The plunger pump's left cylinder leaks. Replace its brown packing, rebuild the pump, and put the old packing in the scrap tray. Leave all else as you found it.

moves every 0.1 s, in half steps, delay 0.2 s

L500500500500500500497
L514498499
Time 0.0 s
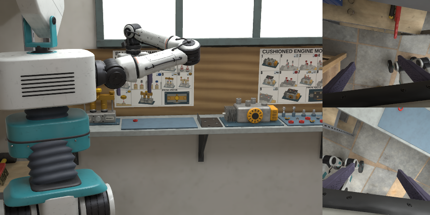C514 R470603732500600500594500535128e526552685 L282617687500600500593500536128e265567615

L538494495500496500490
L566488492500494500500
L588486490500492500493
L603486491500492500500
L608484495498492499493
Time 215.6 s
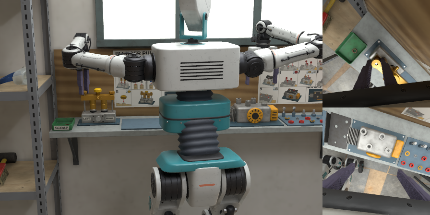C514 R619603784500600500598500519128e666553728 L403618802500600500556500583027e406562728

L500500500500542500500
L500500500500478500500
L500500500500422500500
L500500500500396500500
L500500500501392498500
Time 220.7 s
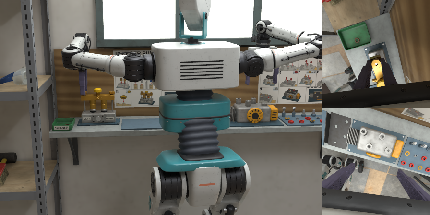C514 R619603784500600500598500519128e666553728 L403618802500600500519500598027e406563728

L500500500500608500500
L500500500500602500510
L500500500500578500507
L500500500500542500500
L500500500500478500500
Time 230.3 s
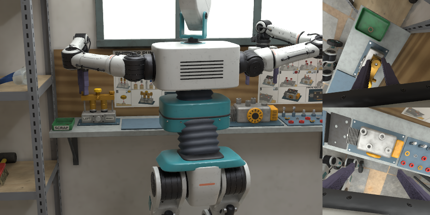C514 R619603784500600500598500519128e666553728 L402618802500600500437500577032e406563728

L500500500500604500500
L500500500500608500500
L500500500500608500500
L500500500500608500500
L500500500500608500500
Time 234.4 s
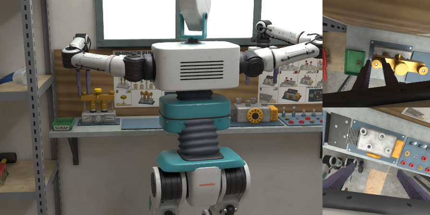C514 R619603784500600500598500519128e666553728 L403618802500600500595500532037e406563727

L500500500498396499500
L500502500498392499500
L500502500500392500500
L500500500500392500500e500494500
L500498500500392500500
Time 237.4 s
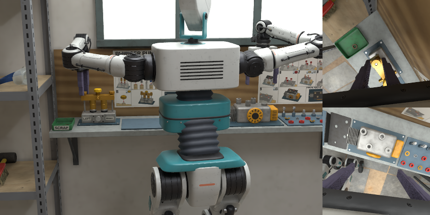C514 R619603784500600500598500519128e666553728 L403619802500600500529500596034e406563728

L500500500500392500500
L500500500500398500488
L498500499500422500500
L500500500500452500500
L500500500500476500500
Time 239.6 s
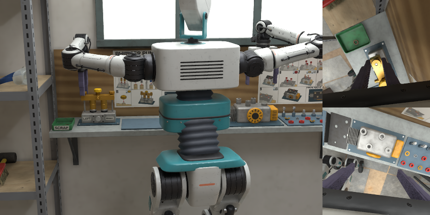C514 R619603784500600500598500519128e666553728 L403619802500600500519500598034e406564728

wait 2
L500500500500454500500e500492500
L500500500500414500466
L500500500500424500500
L500500500500452500500
L500500500500476500500
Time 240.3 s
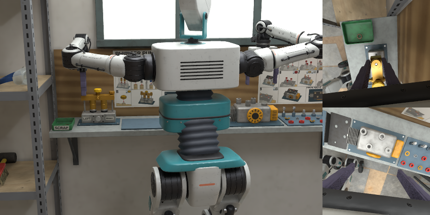C514 R619603784500600500598500519128e666553728 L403619802500600500482500598033e406563728

hold
hold
L500500500500524500500
L500500500500546500500
L500500500500554500500
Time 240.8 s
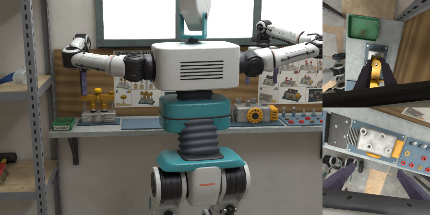C514 R619603784500600500598500519128e666553728 L403619802500600500467500594026e406563728

L500500500500556500500
L500500500500556500500
L500500500500556500500
L500500500500554500500
L500500500500554500500
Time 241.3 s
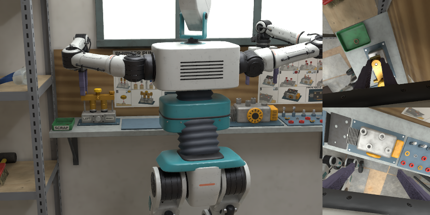C514 R619603784500600500598500519128e666553728 L403619802500600500520500598026e406563728

L500500500500556500500
L500498500500556500500
L500498500500554500500
L500498500500554500500
L500498500500556500500
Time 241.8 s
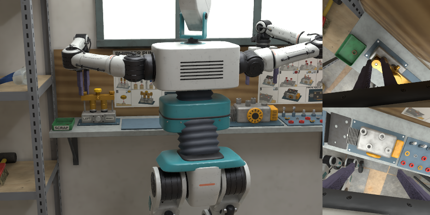C514 R619603784500600500598500519128e666553728 L403619802500600500562500578026e406563728

L500498500500556500500
L500498500500558500500
L500500500500494500500
hold
hold
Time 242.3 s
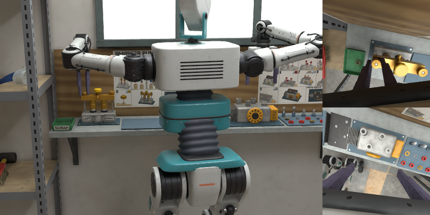C514 R619603784500600500598500519128e666553728 L403619802500600500592500539027e406563728

hold
hold
L500500500500498500510
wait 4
L500500500500498500500
L500498500
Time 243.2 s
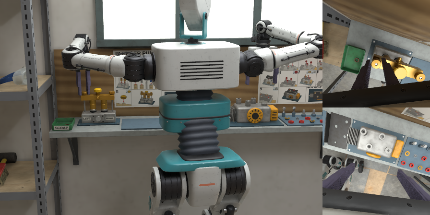C514 R619603784500600500598500519128e666553728 L403619802500600500587500550032e406563728

L500482500
L503462500500498500500
L513452500500490500500
L524450502500482500500
L536466503500474500500
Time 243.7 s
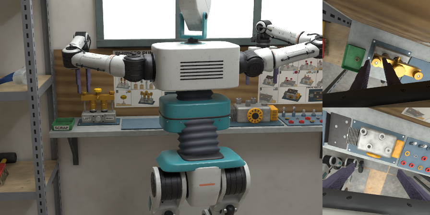C514 R619603784500600500598500519128e666553728 L403615802500600500586500551036e406562728

L543486504500468500500
L544498503500464500500
L546500501500464500500
L547500502498466499500
L546500504498466499500
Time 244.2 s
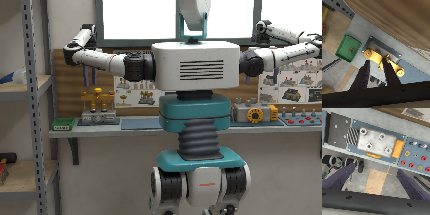C514 R619603784500600500598500519128e666553728 L412608803499600500570500571036e407559730

L546502504500464500500
L547502502500464500500
L547500502501466498500
L544500503501466498500
L544506503500466500500
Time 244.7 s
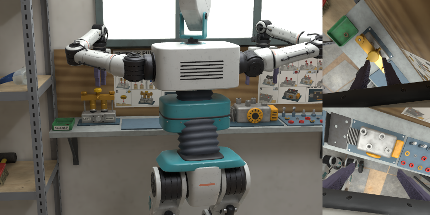C514 R619603784500600500598500519128e666553728 L424608803499600500546501589036e409560733

L543516504498466499500
L532532502498474499500
L517546501500486500500
L507544501
L501530498501498498500e494508492
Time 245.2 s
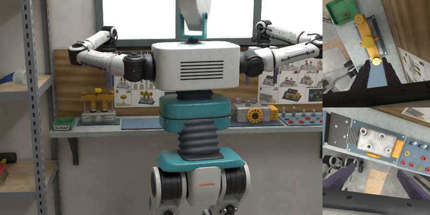C514 R619603784500600500598500519128e666553728 L436610804500600500516500599036e411561736

L500514500e495500493
hold
L500500500
L500500500500502500464
hold
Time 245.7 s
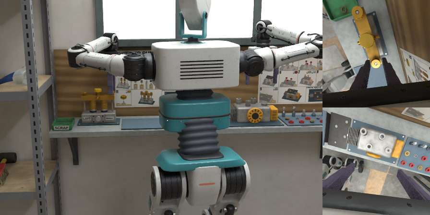C514 R619603784500600500598500519128e666553728 L437618804500600500511500599036e410563735

L500500500500500500500
hold
hold
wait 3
L500500503500522500500
L500500503500544500500
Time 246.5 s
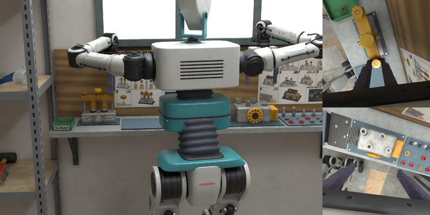C514 R619603784500600500598500519128e666553728 L437618804500600500512500599027e410563735

L500500503500554500500
L500500503500554500500
L500500503500542500500
L500500503500528500500
L500500503500522500500
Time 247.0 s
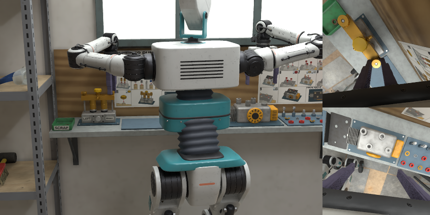C514 R619603784500600500598500519128e666553728 L437618804500600500540500591027e410564735

L500500500500498500500
hold
L500500500500494500500
hold
hold
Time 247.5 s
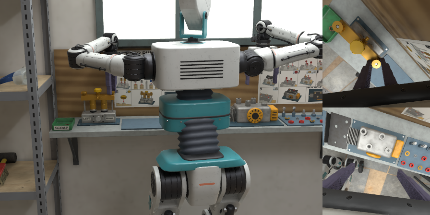C514 R619603784500600500598500519128e666553728 L437618804500600500553500585027e410564735

L500500500500498500513
hold
hold
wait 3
L500496500
L500478500
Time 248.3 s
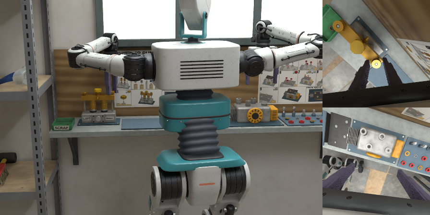C514 R619603784500600500598500519128e666553728 L437618804500600500552500585040e410564735

L501454498500500500505
L504428488
L507416472500500500521e498458490
L514432442e480452461
L521458414500500500539e469468443
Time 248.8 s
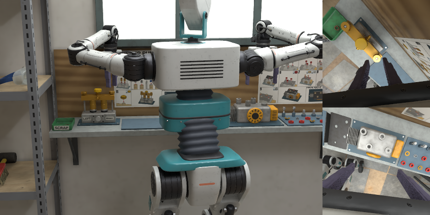C514 R619603784500600500598500519128e666553728 L438606802500600500552500585040e411560735

L525478399e465492438
L528488396498500499516e470502442
L528492399e474500443
L525492407498500499506e479502450
L518494427
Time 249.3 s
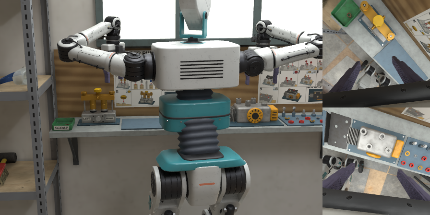C514 R619603784500600500598500519128e666553728 L443598781500600501552499585094e404554721

L514498452
L506500477
hold
hold
L502500501
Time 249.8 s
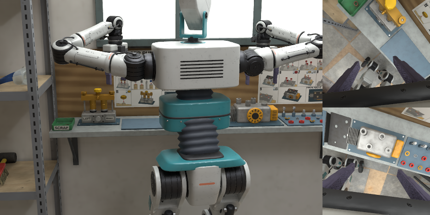C514 R619603784500600500598500519128e666553728 L447596764500600501552499586100e400554712

hold
hold
hold
hold
hold
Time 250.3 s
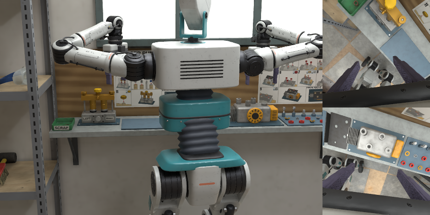C514 R619603784500600500598500519128e666553728 L448596764500600500552500585100e400554712

hold
hold
hold
hold
hold
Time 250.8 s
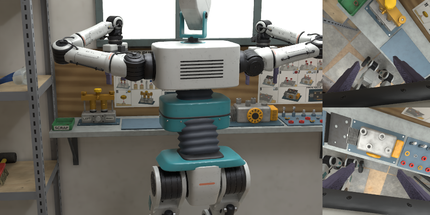C514 R619603784500600500598500519128e666553728 L448596765500600500552500585100e400554712

done
